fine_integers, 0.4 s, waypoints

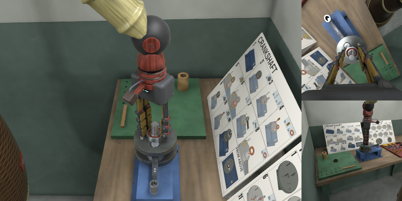R 582 -155 153, 0 0 -100, -60 80 0, 45. Camera 418 -713 743, 21 74 -64, 95 -31 -4
58241,-15504,15285,9862,-29803,10,4496

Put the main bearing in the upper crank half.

58254,-15498,15225,9857,-29792,-2,5813
